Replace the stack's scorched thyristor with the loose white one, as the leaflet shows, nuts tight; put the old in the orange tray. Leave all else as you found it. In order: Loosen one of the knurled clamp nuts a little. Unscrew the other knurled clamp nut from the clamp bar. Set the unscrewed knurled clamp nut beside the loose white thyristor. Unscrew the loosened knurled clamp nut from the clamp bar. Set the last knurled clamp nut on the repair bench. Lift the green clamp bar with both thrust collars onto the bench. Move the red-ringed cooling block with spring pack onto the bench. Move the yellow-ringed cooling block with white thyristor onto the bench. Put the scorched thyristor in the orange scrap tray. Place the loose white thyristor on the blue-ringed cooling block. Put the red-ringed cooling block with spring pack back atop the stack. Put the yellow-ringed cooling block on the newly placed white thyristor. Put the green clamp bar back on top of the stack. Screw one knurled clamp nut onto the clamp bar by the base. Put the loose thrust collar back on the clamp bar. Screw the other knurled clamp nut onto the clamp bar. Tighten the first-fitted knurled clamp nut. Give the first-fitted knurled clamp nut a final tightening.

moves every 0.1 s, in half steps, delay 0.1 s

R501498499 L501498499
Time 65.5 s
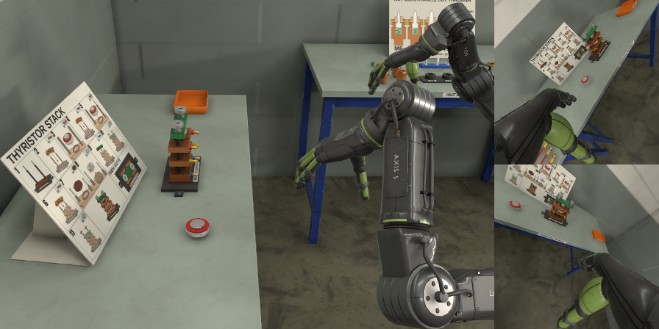C531 R597619545500600501410499544096t515488623i521606624m504606625r487607622l472604602e660621575 L544625446500600501590500456096t515512623i521394624m504394625r487393622l472396602e564629381

R501494499 L501494499
R501484499e500486500 L503484500e500486500
R503470500e501472501 L503470500e500470500
R503456500e500460500 L503456500e500458500
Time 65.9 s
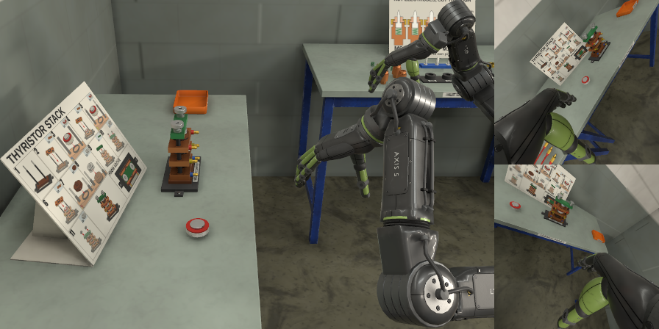C531 R597615545500600501410500544096t515488623i521606624m504606625r487607622l472604602e660618574 L544621446500600501590500456096t515512623i521394624m504394625r487393622l472396602e564626381

R503448500e497454497 L501448499e500454503
R501448499e497452497 L501448499e500454506
R501454499e500456500 L501454499e500458503
R501458499e500460500 L503458500e500460500
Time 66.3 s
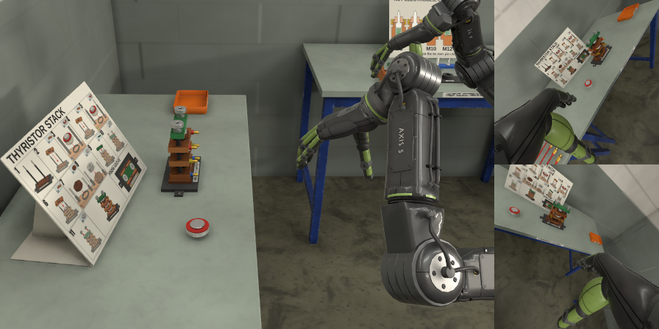C531 R597605545500600501410500544096t515488623i521606624m504606625r487607622l472604602e660608574 L543611446500600501590500456096t515512623i521394624m504394625r487393622l472396602e564616382

R503458500e500460500 L503458500e500460500
R503458500e500460500 L501456499e500460500
R504458499e500462500 L501458499e500462500
R503460497e500462500 L503462497e500462500
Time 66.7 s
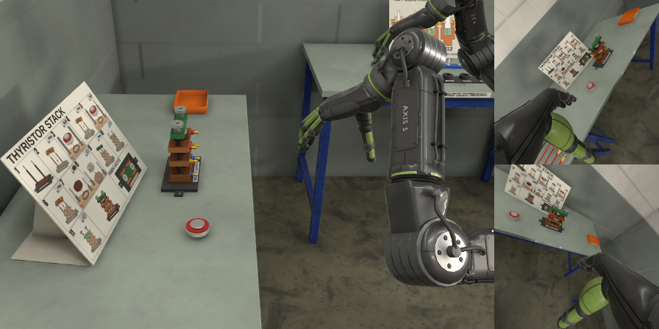C531 R597596545500600501410500544096t515488623i521606624m504606625r487607622l472604602e660600574 L543602446500600501590500456096t515512623i521394624m504394625r487393622l472396602e564608382

R501460499e500462500 L504462499e499462499
R501458499e500460500 L501458499e500458500
R503460500e500462500 L501458499e500460500
R503466500e503466503 L501466499e500466497
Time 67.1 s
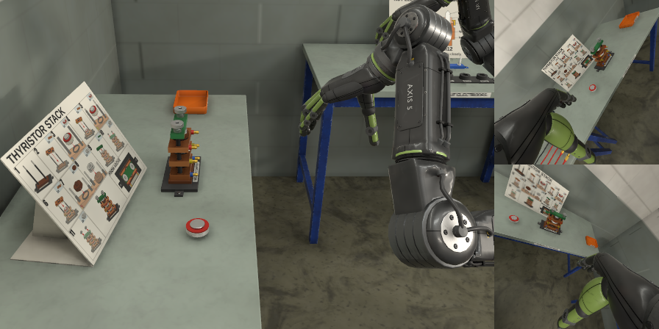C531 R597588545500600501410500544096t515488623i521606624m504606625r487607622l472604602e660591574 L543594446500600501590500456096t515512623i521394624m504394625r487393622l472396602e564599381

R503480500e504478504 L503480500e499478496
L503492500
hold
hold
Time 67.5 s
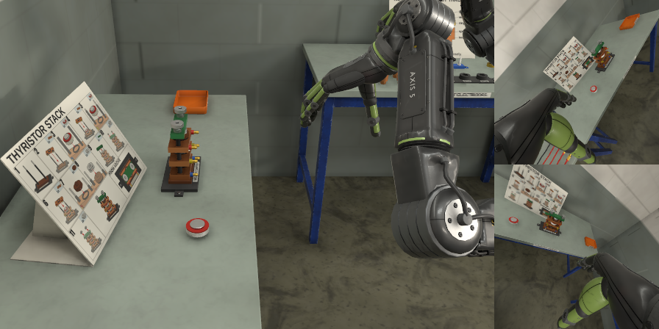C531 R597586546500600501410500544096t515488623i521606624m504606625r487607622l472604602e660588575 L543592446500600501590500456096t515512623i521394624m504394625r487393622l472396602e564597381

hold
hold
B501499501
B505496503
B512493506
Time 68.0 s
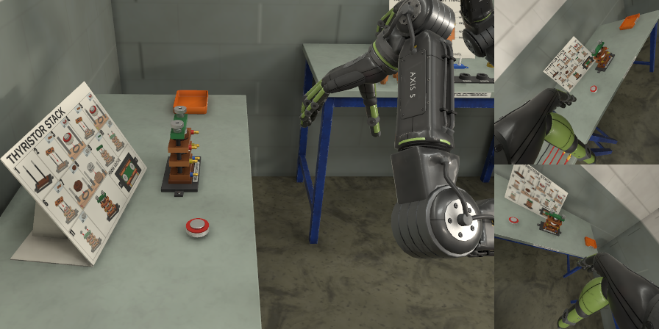C531 R597586546500600501410499543096t515488623i521606624m504606625r487607622l472604602e659588575 L543591446500600501590500457096t515512623i521394624m504394625r487393622l472396602e564596381

B518489509
B524484513
B530480516
B536477518
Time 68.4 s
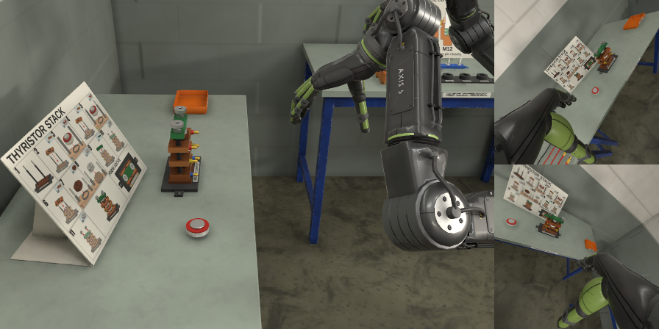C531 R587586553500600501408499540096t515488623i521606624m504606625r487607622l472604602e649588585 L537592452500600501592500460096t515512623i521394624m504394625r487393622l472396602e560596388

B541475521
B545472524
B549470526
B553467527
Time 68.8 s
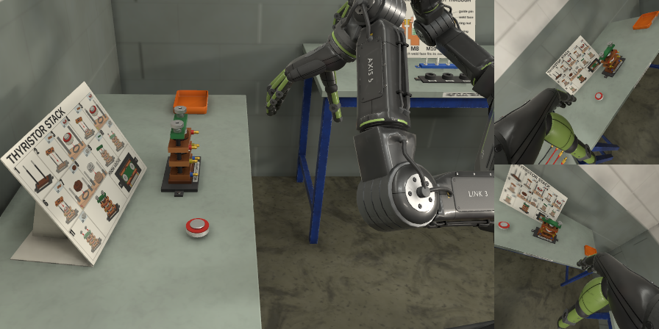C531 R568586566500600501406499534096t515488623i521606624m504606625r487607622l472604602e627588602 L525592461500600501594500466096t515512623i521394624m504394625r487393622l472396602e553596399

B556465529
B558464530
B561463532
B562462532
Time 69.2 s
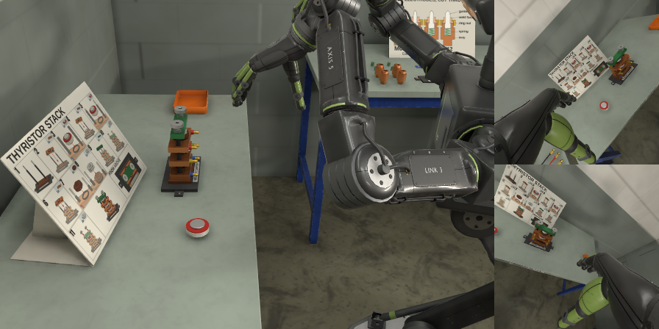C531 R542586581500600501403499525096t515488623i521606624m504606625r487607622l472604602e597588621 L509591473500600501597500475096t515512623i521394624m504394625r487393622l472396602e541596413

B562462532
B562461532
B561462532
B561463532
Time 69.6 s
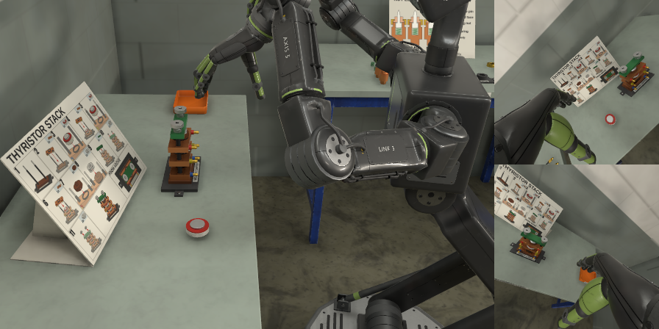C531 R512586594500600501401499516096t515488623i521606624m504606625r487607622l472604602e564588640 L490592483500600501599500485096t515512623i521394624m504394625r487393622l472396602e528596427

R501498499 B557465530
B555466528
B552468527
B549470525
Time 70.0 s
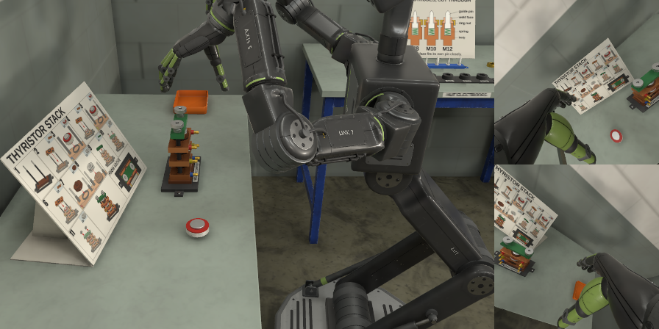C531 R488586602500600501400500508096t515488623i521606624m504606625r487607622l472604602e540588650 L474592490500600501600500492096t515512623i521394624m504394625r487393622l472396602e518596435

B544472523
B539475520
B533479518
B528482515
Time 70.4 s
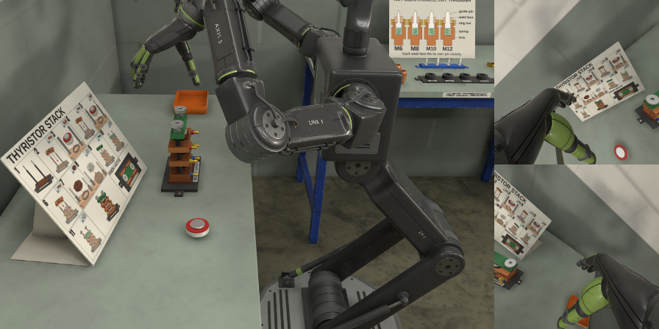C531 R464586608500600500400500501096t515488623i521606624m504606625r487607622l472604602e509588661 L458592496500600501600500499096t515512623i521394624m504394625r487393622l472396602e505596445

B522486512
B516490508
B510493505
hold
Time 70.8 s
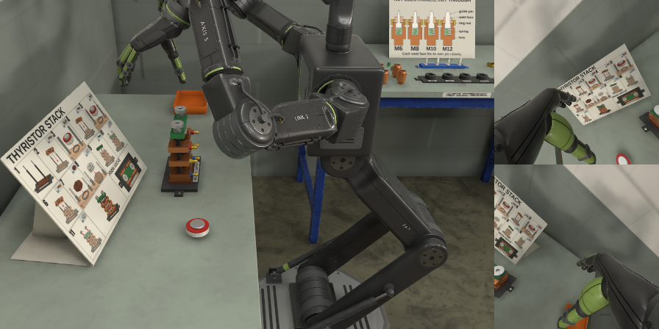C531 R455586610500600500400500498096t515488623i521606624m504606625r487607622l472604602e499588664 L453592497500600501600500502096t515512623i521394624m504394625r487393622l472396602e501596448

hold
hold
hold
hold
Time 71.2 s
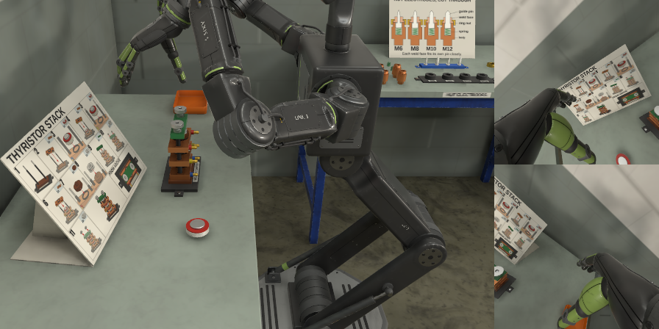C531 R456585610499600501400499498096t515488623i521606624m504606625r487607622l472604602e498588664 L453591497500600501600500502096t515512623i521394624m504394625r487393622l472396602e501596448

hold
hold
hold
hold
